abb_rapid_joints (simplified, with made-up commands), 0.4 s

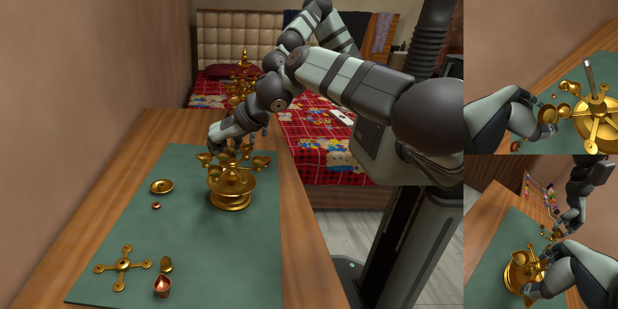R joints 150 25 48 121 21 -16 -39, 418 -11 198, -3 3 -100, 58 81 0, 35, tips 12 6 104, 12 72 105, 5 36 61, -8 34 54. L joints 131 40 73 112 62 -1 -14, 513 108 214, 0 -26 -97, -100 7 -2, 22, tips 13 -15 104, 13 -61 105, 6 -38 53, -9 -36 47. Torso joints 618. Base. Camera 508 693 547, -2 -87 -50, -100 1 2
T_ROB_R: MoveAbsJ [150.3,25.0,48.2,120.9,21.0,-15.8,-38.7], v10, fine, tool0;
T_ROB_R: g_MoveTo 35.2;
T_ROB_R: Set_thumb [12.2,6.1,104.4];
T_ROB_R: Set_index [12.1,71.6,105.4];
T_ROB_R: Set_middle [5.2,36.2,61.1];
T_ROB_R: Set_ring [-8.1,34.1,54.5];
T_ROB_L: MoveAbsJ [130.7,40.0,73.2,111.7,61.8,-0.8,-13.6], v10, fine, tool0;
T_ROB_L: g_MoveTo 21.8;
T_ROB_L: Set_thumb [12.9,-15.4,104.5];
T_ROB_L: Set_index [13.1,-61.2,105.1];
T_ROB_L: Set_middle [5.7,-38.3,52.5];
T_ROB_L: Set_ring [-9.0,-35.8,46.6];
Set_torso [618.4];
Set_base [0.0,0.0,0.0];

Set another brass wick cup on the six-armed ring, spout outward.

T_ROB_R: MoveAbsJ [153.1,41.0,36.4,121.0,21.1,-26.3,-53.2], v300, fine, tool0;
T_ROB_R: g_MoveTo 35.6;
T_ROB_R: Set_thumb [12.3,5.7,104.4];
T_ROB_R: Set_index [12.1,71.9,105.4];
T_ROB_R: Set_middle [5.2,36.3,61.7];
T_ROB_R: Set_ring [-8.1,34.2,55.0];
T_ROB_L: MoveAbsJ [130.6,43.3,73.5,124.6,60.0,2.7,-8.6], v150, fine, tool0;
T_ROB_L: g_MoveTo 6.4;
T_ROB_L: Set_thumb [13.7,-25.0,102.4];
T_ROB_L: Set_index [14.0,-52.5,103.4];
T_ROB_L: Set_middle [5.7,-38.4,52.4];
T_ROB_L: Set_ring [-9.1,-35.9,46.5];
